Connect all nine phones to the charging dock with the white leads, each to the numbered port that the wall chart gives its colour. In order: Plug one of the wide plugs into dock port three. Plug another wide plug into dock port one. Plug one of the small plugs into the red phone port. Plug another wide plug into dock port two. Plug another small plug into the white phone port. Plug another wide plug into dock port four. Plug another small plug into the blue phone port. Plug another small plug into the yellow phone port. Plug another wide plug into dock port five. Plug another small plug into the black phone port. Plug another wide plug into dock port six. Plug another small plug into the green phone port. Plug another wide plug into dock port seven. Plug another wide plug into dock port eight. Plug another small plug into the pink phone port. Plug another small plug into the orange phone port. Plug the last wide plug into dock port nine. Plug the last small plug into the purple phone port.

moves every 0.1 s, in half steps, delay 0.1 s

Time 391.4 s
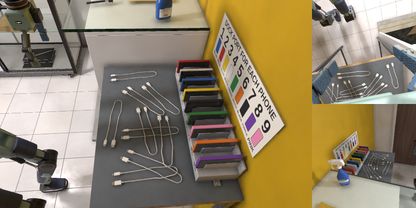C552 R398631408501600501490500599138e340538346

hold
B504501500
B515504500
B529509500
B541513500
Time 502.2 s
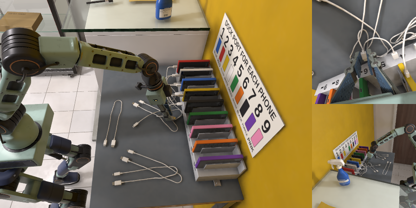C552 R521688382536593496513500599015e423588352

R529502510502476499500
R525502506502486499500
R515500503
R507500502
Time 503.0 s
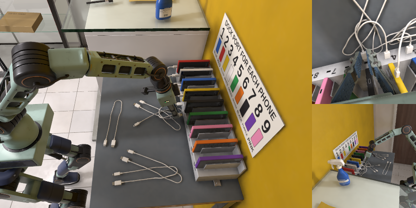C552 R529688384536593504492499600015e428593347

R513500500
R520502502
R524500501
R524500501
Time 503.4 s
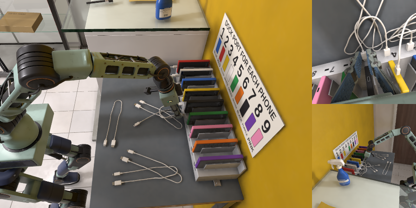C552 R532688384536593504492499600015e430594348

R527502501
R524502501
R513502500
R507500499
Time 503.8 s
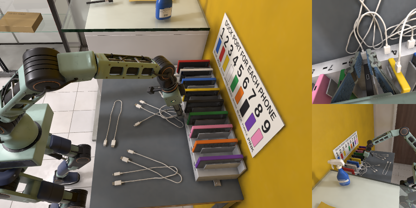C552 R533688385534594503492500600015e433597348

R503500500
R502500499
hold
hold
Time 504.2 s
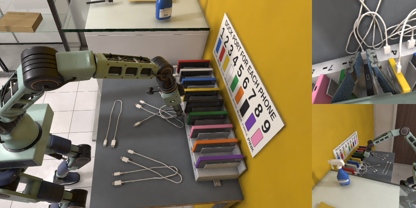C552 R533688385536593504492499600015e432596348

R503500500499500498510
R503500500499500498507
hold
hold
hold
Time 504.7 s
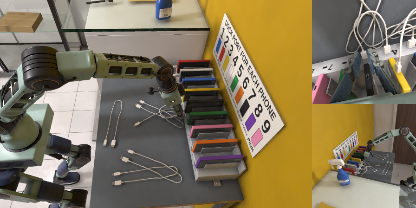C552 R534688384536593503492500600022e432596348

hold
R494490499
R492478499
R486464501500492500500
R481458502500480500500
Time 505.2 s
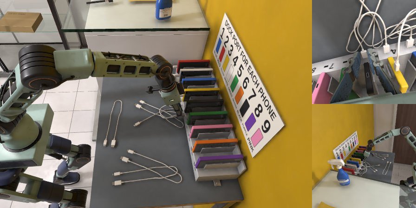C552 R533686384537593503491500600022e431595348

R477456503502464499500
R478462505502452499500
R481464508502448499500
R482466509502444499500e493508449
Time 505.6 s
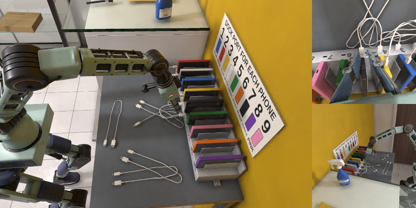C552 R528677385536593512467500594022e425591342

R479470509502444499500e500514449
R479474509502442499500e504518453
R474484513503444497500e509522460
R471496515503444497500
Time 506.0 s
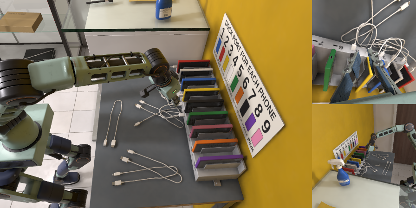C552 R523670387529592527431501572022e425593332

R470506517503444500500
R469512519503442500500
R469516519503442500500
R468516518503444500500
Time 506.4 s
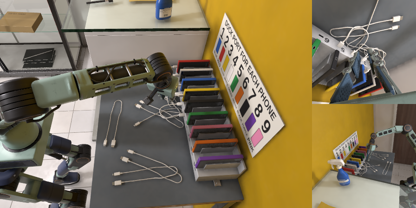C552 R517670391515591538407501536022e428599325

R469518519503444500500
R471518518503444500500
R469518519503444500500
R469518522503442500500
